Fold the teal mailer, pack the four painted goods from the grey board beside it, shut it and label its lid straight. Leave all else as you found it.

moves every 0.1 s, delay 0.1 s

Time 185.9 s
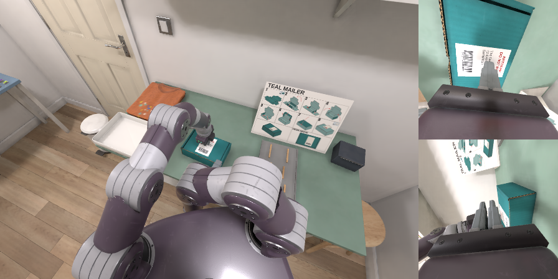C554 R510681346546510588495599491008e492607291 L497690379509598519544479587000e474585322 E490554

L500505499
L500503499
L500503498
L500499498
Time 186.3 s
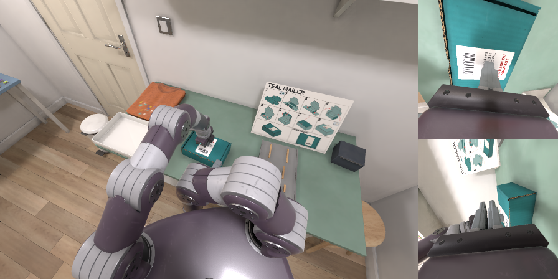C554 R510681346546510588495599491008e491607291 L497692379509598519544479588000e474587323 E490554

L500493498
L498490494
L495491487
L492495482
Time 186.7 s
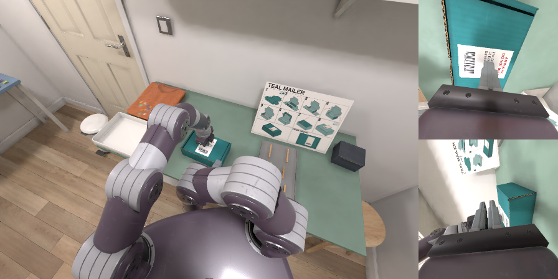C554 R510681346546510588495599491008e491607290 L497690378509598519544479588000e473585321 E490554

L491499481
L494504486
L497507493
L500507498
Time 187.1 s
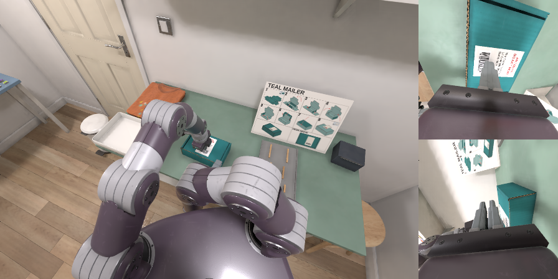C554 R510681346546510588495599491008e491607291 L493690371509598519543479588000e472580320 E490554

L500505500
L500503499
L500502499
L500502498
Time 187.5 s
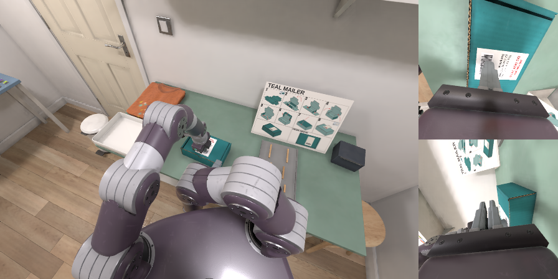C554 R510681346546510588495599491008e491607290 L493693371509598519543479588000e472582320 E490554

hold
hold
R501497500500500500540 L500496498
R501493499500500500540 L500489499499500500540
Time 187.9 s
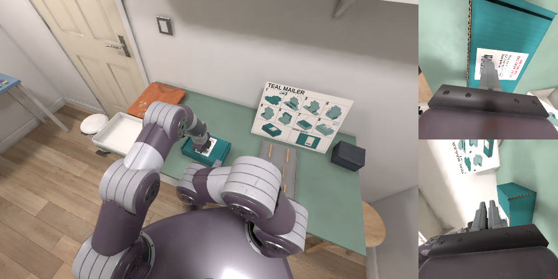C554 R510681346546510588495599491008e491607291 L493692371509598519543479588000e472582320 E490554

R500487499500500500540 L497480502500500500540
R500481499500500500540 L491474506500500500540
R500476499501500500538 L483470510500500500540
R500474499 L478466514500500500540
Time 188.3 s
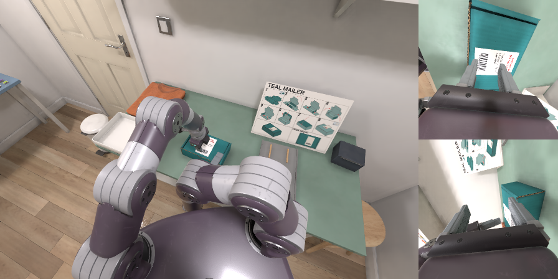C554 R510674346546511588495599491094e492602290 L490683373509598518544479588060e470577319 E490554

R500476499 L476465515500500500518
R500479499 L477468514
R500485499 L483476511
R500491499 L490485507
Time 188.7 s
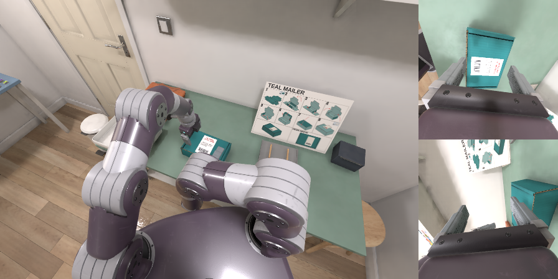C554 R510665346546510588495599491094e495592289 L480669379510598519544479587094e463569317 E490554

L496493503e498496502
hold
L500499499
hold
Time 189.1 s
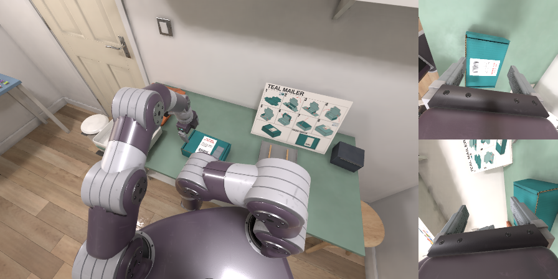C554 R510665346546510588495600491094e495592289 L479668381510598519544479588094e461569317 E490554

hold
hold
hold
R500499499
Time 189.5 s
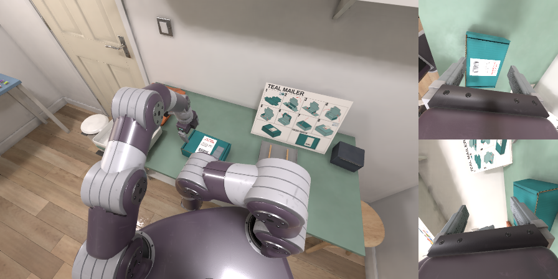C554 R510665346546510588495600491094e495592289 L478668381510598519544479588094e461568317 E490554

hold
hold
hold
hold
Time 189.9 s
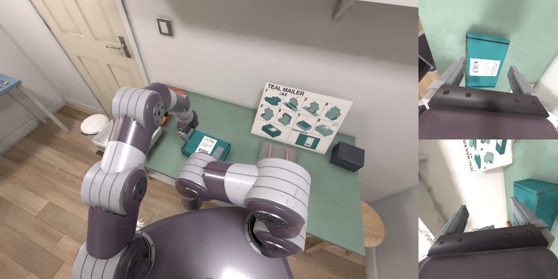C554 R510665346546510588495600491094e495592289 L478668381510598519544479588094e461568317 E490554

done
